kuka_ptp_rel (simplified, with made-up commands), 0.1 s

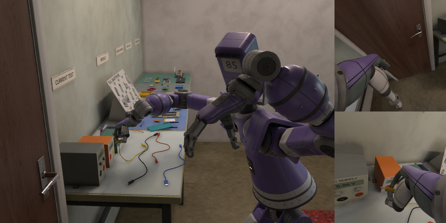R joints 111 61 -85 105 -129 86 -74, 575 -319 1066, 25 17 -95, 56 -83 0, 2, tips 18 34 106, 19 57 108, 7 44 64, -10 43 57. L joints 39 112 23 88 111 -92 7, 367 456 1354, 0 0 -100, -100 0 0, 96, tips 15 12 123, 21 -106 124, 4 -106 125, -13 -107 122. Torso joints 463. Base. Camera 599 1145 1667, -17 -94 -29, -98 18 -2

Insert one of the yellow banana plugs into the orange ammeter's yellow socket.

R: PTP_REL {A1 -0.23, A2 -0.06, A3 -0.13, A4 -0.67, A5 -0.54, A6 2.15, A7 2.58}
R: GRIP(0.0)
